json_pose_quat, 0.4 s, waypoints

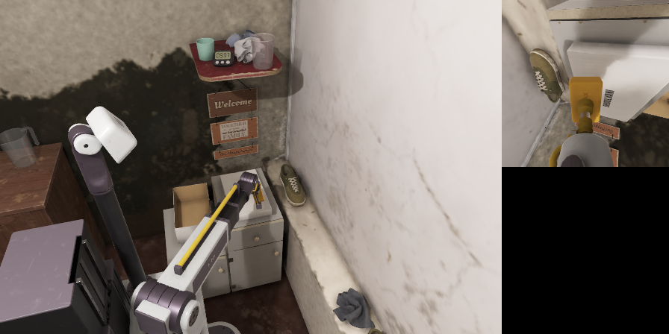R 475 592 305, 29 43 -86, -92 -13 -38, 0. Camera 176 -575 1443, 18 76 -63, 97 -25 -2
{"arm": {"position": [0.475, 0.592, 0.305], "rotation": [0.268, -0.750, 0.604, 0.019], "gripper": 0.000}}

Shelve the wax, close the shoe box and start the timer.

{"arm": {"position": [0.594, 0.498, 0.277], "rotation": [0.176, -0.770, 0.614, -0.009]}}
